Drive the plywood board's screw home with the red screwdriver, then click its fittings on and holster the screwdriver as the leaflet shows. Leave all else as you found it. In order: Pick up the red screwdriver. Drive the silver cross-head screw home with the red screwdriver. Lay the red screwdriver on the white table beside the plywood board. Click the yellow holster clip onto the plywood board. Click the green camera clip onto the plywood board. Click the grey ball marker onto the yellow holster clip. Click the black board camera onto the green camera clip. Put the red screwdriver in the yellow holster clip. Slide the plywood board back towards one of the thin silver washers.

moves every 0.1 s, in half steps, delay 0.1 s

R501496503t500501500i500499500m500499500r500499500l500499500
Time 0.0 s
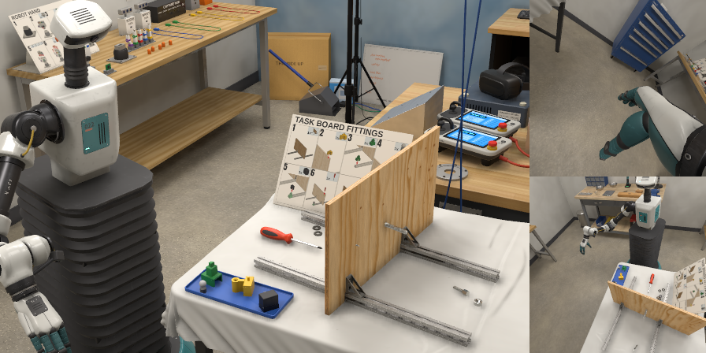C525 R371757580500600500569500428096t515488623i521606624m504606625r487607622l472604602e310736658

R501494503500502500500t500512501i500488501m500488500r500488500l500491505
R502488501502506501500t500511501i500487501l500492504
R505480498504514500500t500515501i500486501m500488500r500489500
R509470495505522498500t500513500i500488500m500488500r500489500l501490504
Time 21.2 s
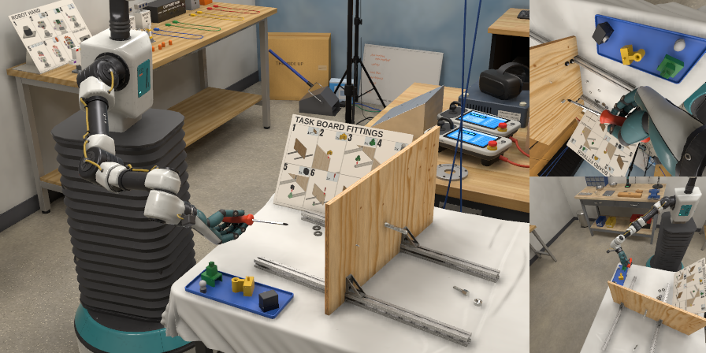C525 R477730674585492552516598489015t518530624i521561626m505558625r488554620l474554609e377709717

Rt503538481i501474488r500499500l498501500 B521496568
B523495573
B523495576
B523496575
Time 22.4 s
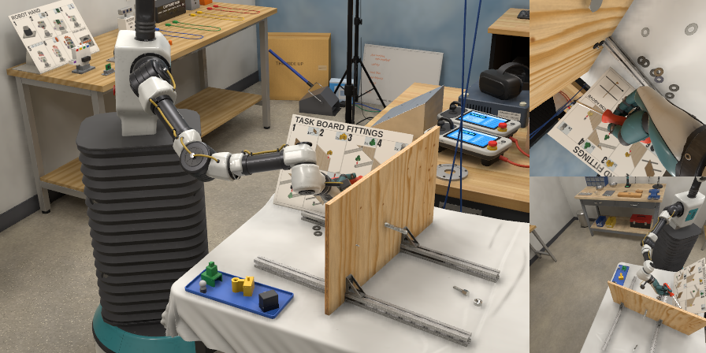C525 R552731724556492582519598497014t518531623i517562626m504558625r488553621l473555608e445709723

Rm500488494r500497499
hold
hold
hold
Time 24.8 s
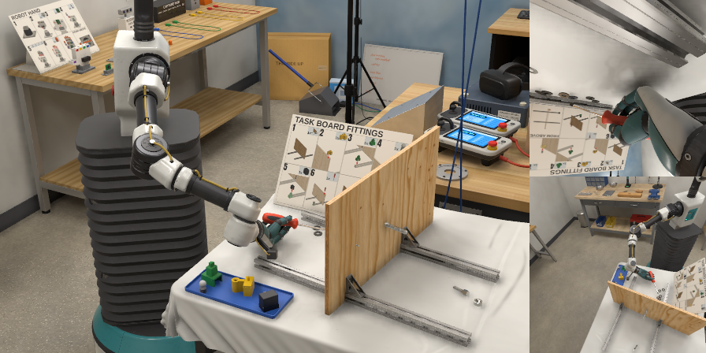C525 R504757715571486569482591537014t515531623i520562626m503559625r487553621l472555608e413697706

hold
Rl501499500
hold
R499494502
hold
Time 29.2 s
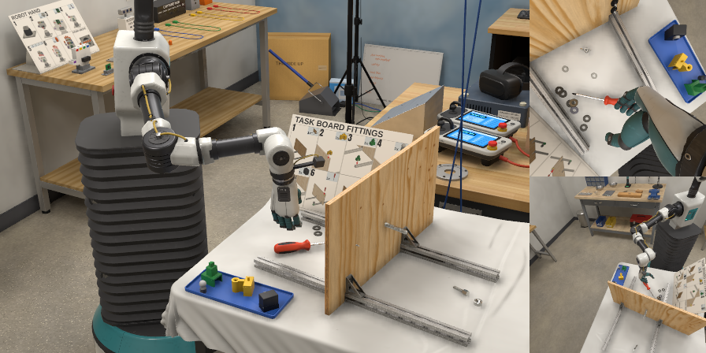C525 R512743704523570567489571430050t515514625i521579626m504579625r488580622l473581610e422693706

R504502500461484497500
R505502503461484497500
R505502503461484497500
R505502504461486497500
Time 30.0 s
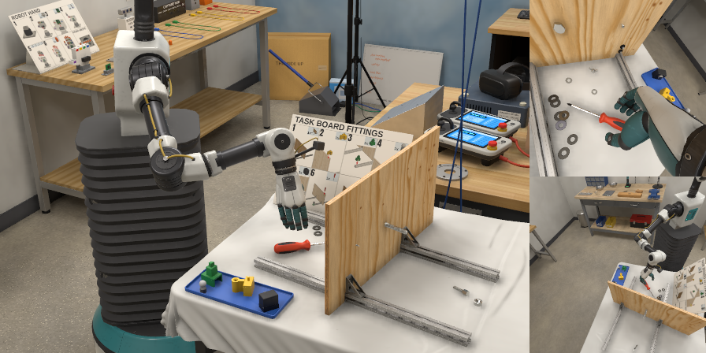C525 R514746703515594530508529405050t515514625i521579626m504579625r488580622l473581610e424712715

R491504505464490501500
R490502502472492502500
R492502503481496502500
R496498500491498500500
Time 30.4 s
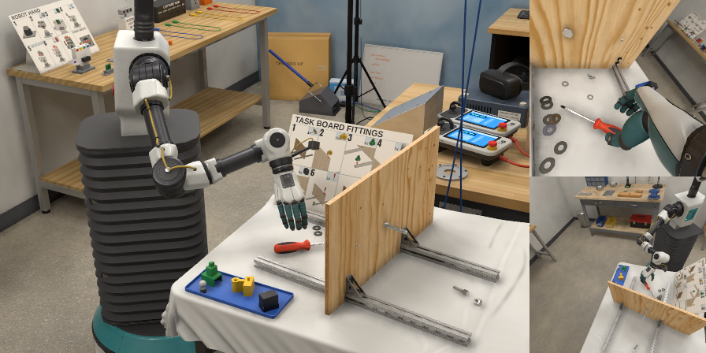C525 R513747702514599506516504401050t515514625i521579626m504579625r488580622l473581610e423721721

hold
hold
hold
hold
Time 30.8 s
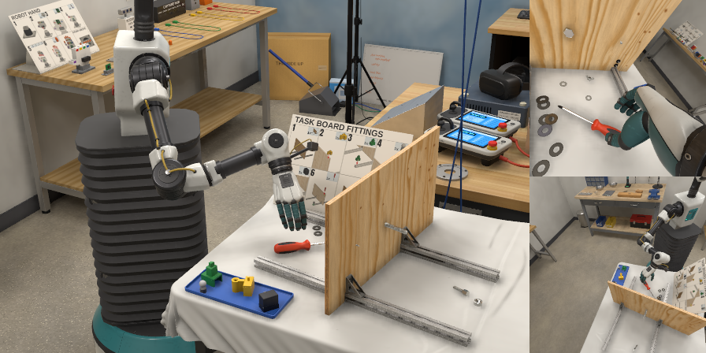C525 R512748702514599503517500401050t515514625i521579626m504579625r488580622l473581610e423723723

hold
R499508502
R499522502
R500544504
R500558504
R500564504
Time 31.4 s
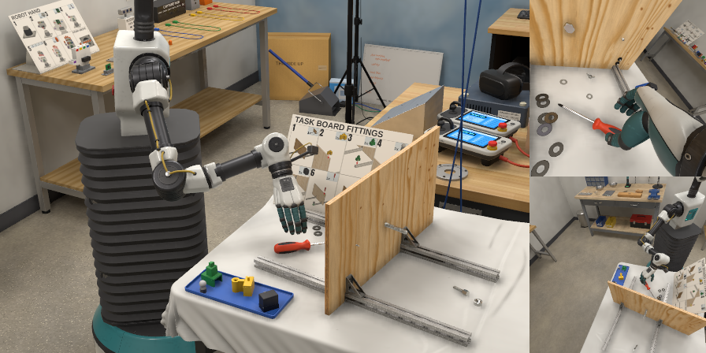C525 R512752702514599503517500401050t515514625i521579626m504579625r488580622l473581610e422725724

R499560502
R497548501
R497538501
R497526501
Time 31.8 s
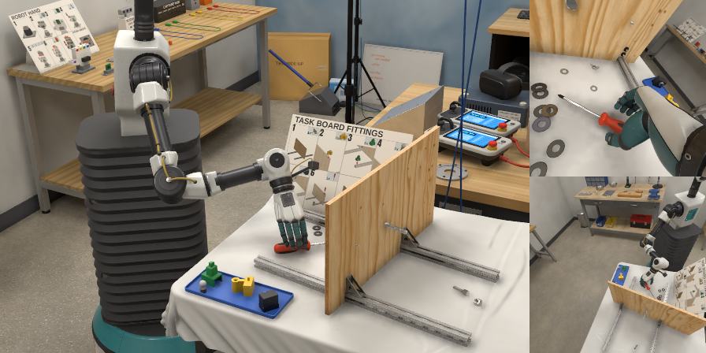C525 R513764702514599503517500401050t515514625i521579626m504579625r488580622l473581610e421731730

R499516502
hold
hold
hold
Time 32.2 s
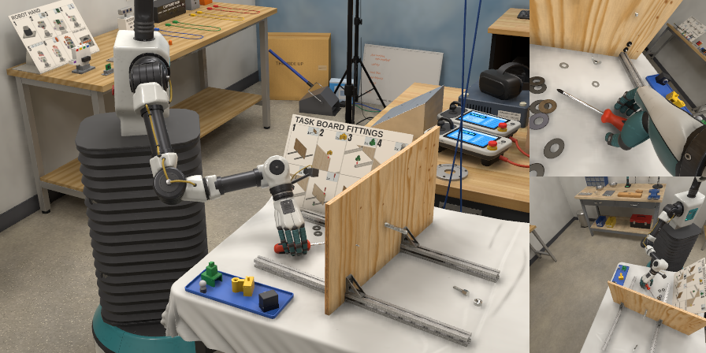C525 R513768702514599503517500401050t515514625i521579626m504579625r488580622l473581610e421733732

Rt500506500i500495500m500496501r500495500l500497500
hold
Rt500506499i500494499m500495500r500495500l500497500
Rt500505500i500494500m500494500r500495500l500497500
Rt500504500i500494500m500494500r500495500l500497500
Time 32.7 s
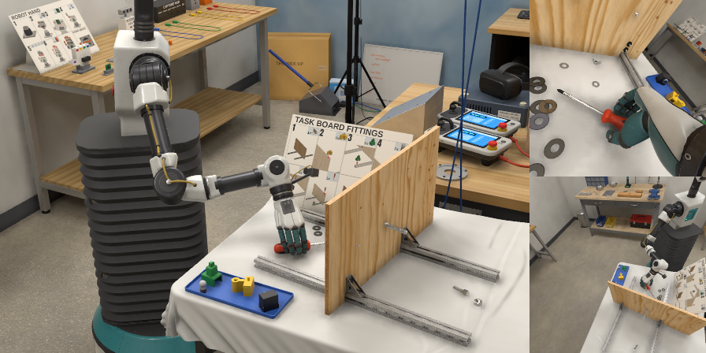C525 R513768702514599503517500401040t515520625i521574626m504576626r488575622l473579610e421733732

Rt500503500m500495500r500495500l500497500
Rt500504500i500494500m500494500r500495500l500497500
Rt500505500i500494500m500494500r500495500l500497500
Ri500494500m500494500r500495500l500496500
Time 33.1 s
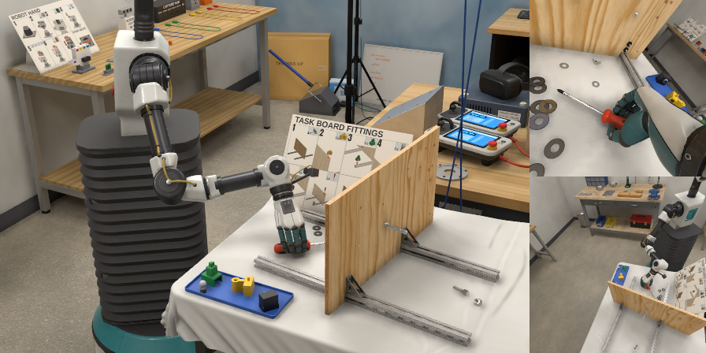C525 R513768702514599503517500401030t515524624i521568626m504569626r488569622l472575610e421733732

Rt500505500i500494500m500494500r500495500l500496500
Rt500505500i500494500m500494500r500495500l500496500
Rt500501499i500498499m500499499r500493500l500493500
Rt501517495i500492497m500496498r500496499l500488500
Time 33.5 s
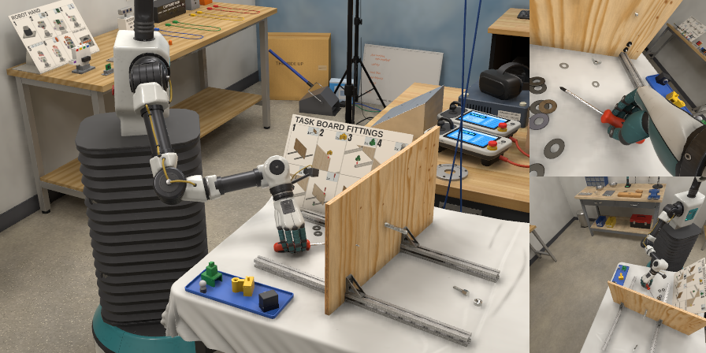C525 R513768702514599503517500401020t515527625i521562626m504563626r488564622l472570610e421733732

Rt503533486i499484493m500493496r500496498
Rt505544478i499478490m500489495r500494498
Rt504541479r500495498
Rt504540480i498477490m501488495
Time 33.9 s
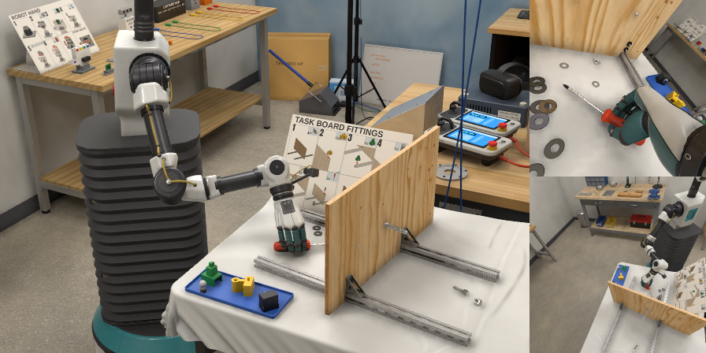C525 R513768702514599503517500401017t516530624i522561625m504562625r487562622l472559610e421733732

Rt503540480r501494498l501497499
Ri498476490
Rt502538481i504474489r501497499l500498499
hold
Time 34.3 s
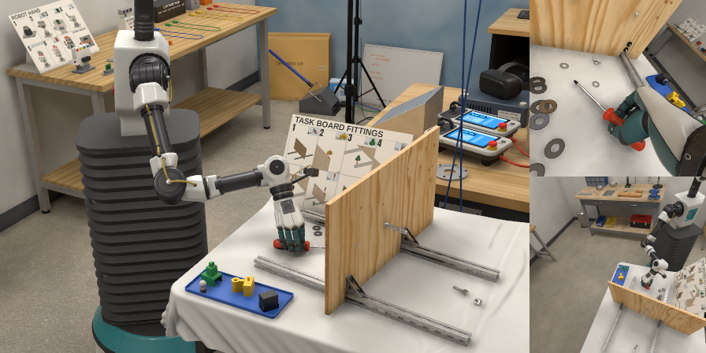C525 R513768702514599503517500401016t517531624i515563625m504561625r488559621l473557609e421733732

hold
hold
Rt500539481
hold
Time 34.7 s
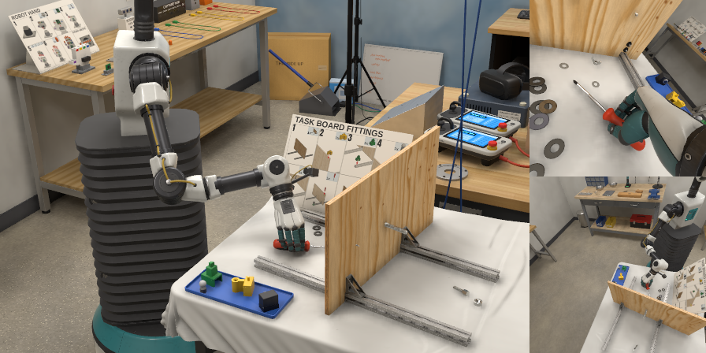C525 R513768702514599503517500401016t517531624i516563625m504561625r488559621l473556608e421733732

hold
hold
hold
Rt500538481i504473488
R499494502
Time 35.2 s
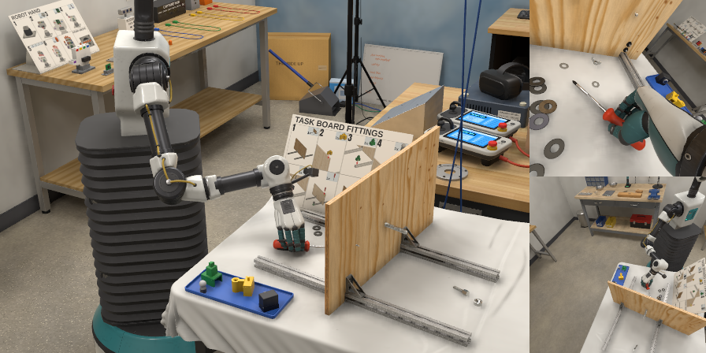C525 R513768702514599503517500401016t516531624i516563625m504561625r488559621l473556608e421733732

R499490502
R499482502
R497474501
R497470501t499538481r500497499
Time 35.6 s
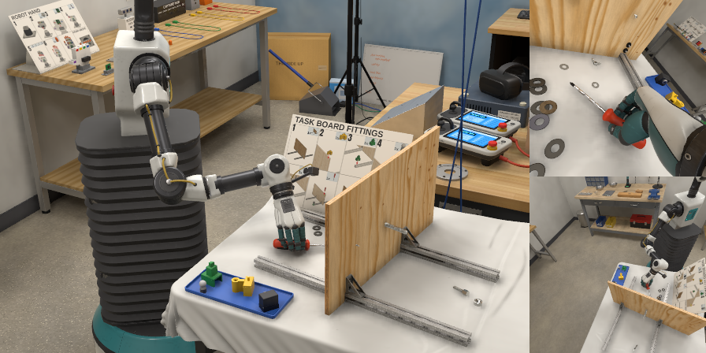C525 R513767702514599503517500401016t516531624i517562625m504561625r488560621l473556608e421732732

R497470501
R499476502
R499482502
hold
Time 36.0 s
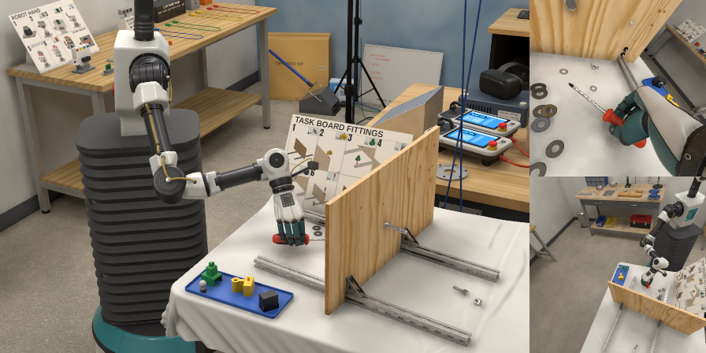C525 R513762702514599503517500401016t515531624i517562625m504562625r488561621l472557609e421730729

hold
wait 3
R499486502
R498476504
R499466502505504498500
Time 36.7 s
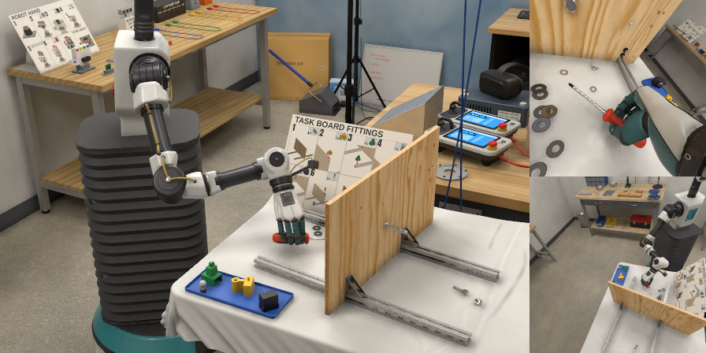C525 R513762702514599503517500401016t515531624i517562625m504562625r488561621l472557609e422730729

R499464502512506499500
R504468502523510498500
R503478504532514498500
R505486504537516496500
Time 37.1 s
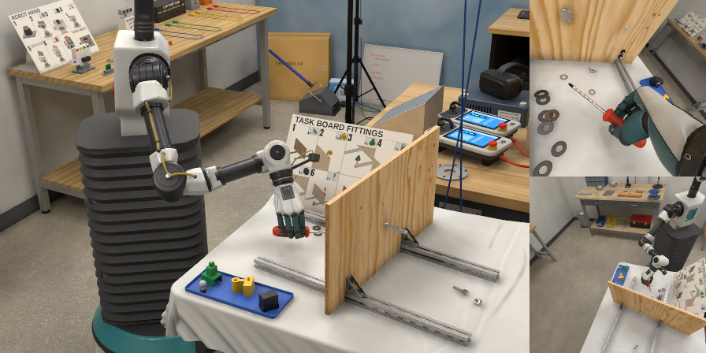C525 R513756702515599509514507401016t515531624i517562625m504562625r488561621l472557609e423725725

R503490504539518497500
R503492504539518497500t499538481l499499500
R503492504539518497500
R503494504539516497500
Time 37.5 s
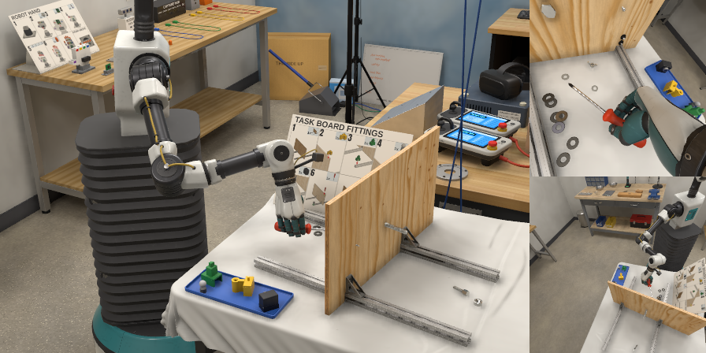C525 R514755704519593531503531405016t515531624i517562625m504562625r488561621l472557609e423716717

R503494504539516497500
R503494504539516497500l500501500
R503494504540518495500
R503494504540518495500
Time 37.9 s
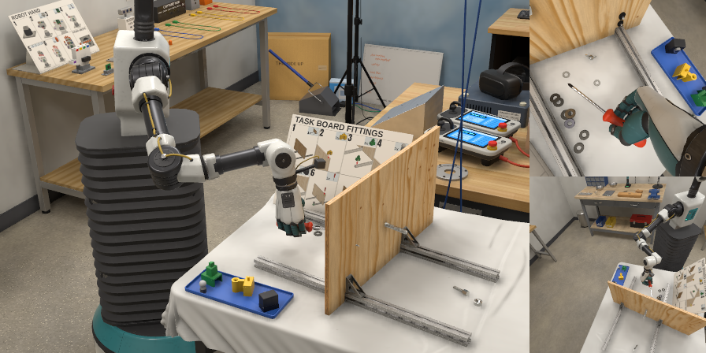C525 R515754705525582552494555416016t514531624i517562625m504562625r488561621l471557609e423708712

R502494505537518496500t500538482l500498500
R504494506539518497500
R504494506539518497500
R502496505539516497500
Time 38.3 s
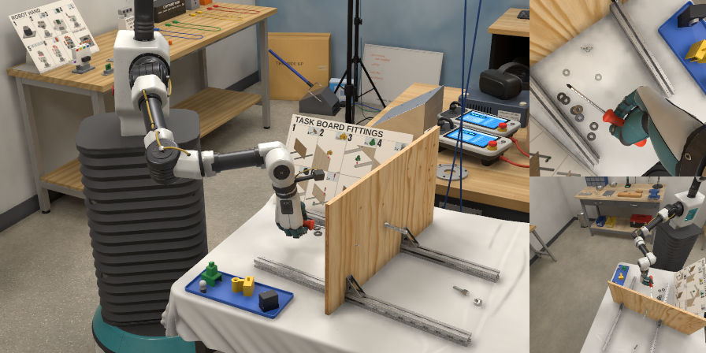C525 R516753706533568565487572432017t513530624i518562625m504562625r487562621l471558609e422702709

R501496507537516496500l500500499
R501496507537516496500
R501496507539518497500
R501496507539518497500i502475489r500496499l500497500
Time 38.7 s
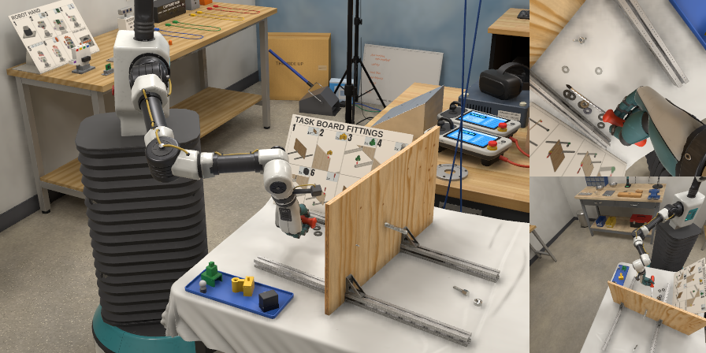C525 R518752708544546577482589457017t513530624i518562625m504562625r487562621l471558609e423700709

R500498509540518495500
R502496510540516495500
R502498510539516497500t501540481i499480492m500489495r500495498l500498499
R501496512539516497500
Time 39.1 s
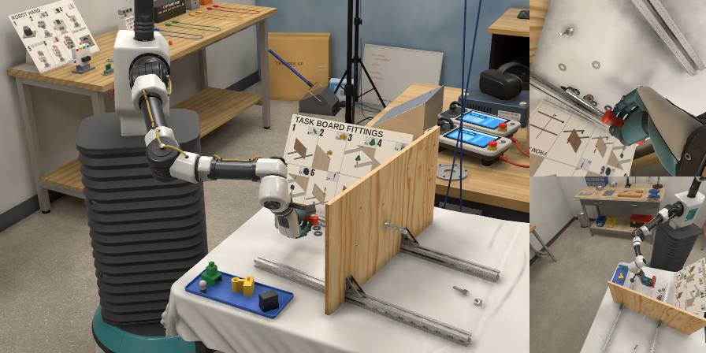C525 R519752709554524581481597484017t513529624i522560625m505561625r487563622l471559610e423701709

R501498512539518497500t502540481i498482493
R501496512537518496500
R501498512537516496500l500496499
R499502511533514496500
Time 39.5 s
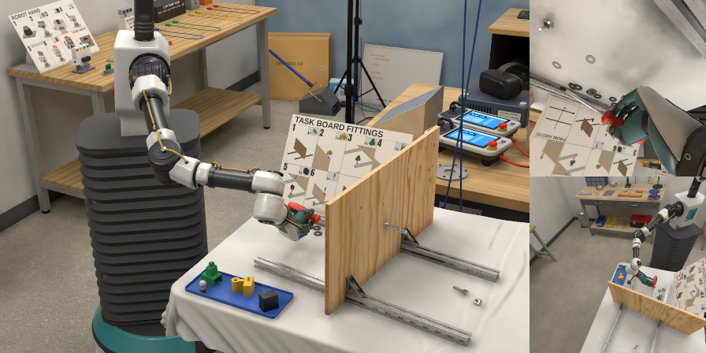C525 R520751710562504578483598508017t513529624i523560625m504561625r487563622l472559609e424703710

R500510509528512498500
R499518506519508498500
R499524506
R497522505503502499500
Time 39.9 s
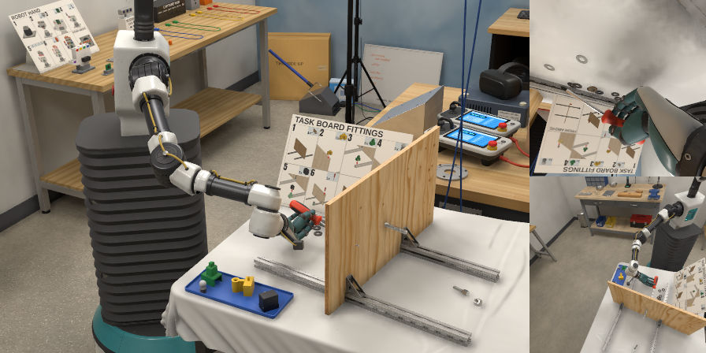C525 R521753711569487571486594531017t514529624i523560625m504561625r487563622l472558609e425707713

R498514504
R497506501
Rt502540481i498481492l501497499
hold
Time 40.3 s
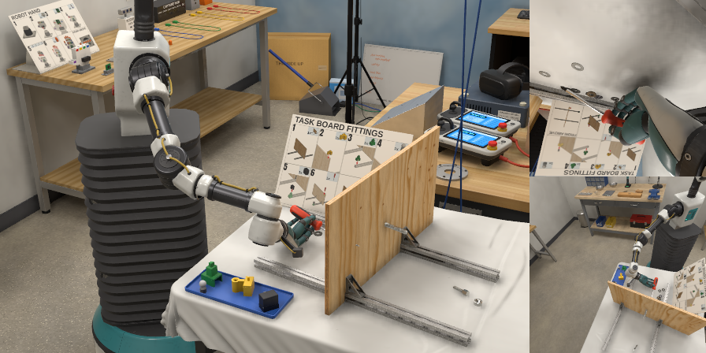C525 R521757712570485570487594533017t514529624i523560625m504561625r487563622l472558609e427710714

hold
R496494503502500501500
R496494503503500504500
R496494503505500504500
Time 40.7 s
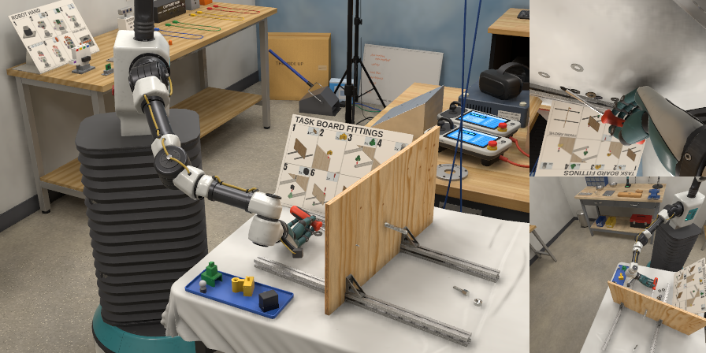C525 R521757711570485570487594533017t514529624i523560625m504561625r487563622l473558609e427710715

R498494504506500507500
Rt503540481m500490495
R496494503505500504500
hold
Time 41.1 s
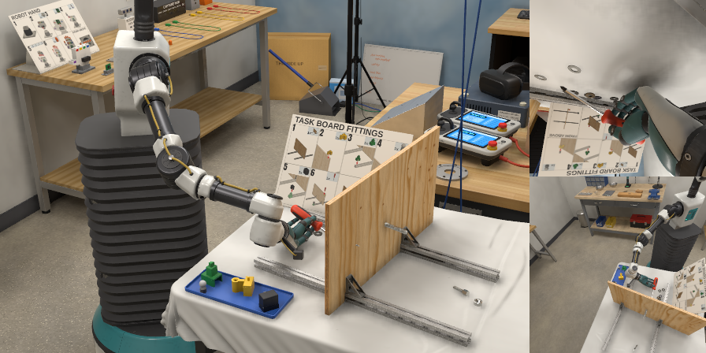C525 R521757712571486569483592536017t514529624i523560625m504561625r487563622l473558609e429710715

R496494503
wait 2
Rt498498499i500499500m500499500r500499500l498509500
Rt497479499i500499500m500499500r500499500l499508499
Rt498477499i500499500r500499500
